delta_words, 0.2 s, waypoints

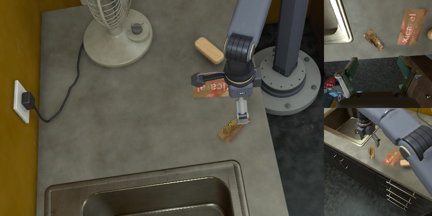R 39 1055 564, 0 100 0, -5 0 100, 96. Camera 1171, -12 88 47, 99 14 0

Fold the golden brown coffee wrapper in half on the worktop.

done
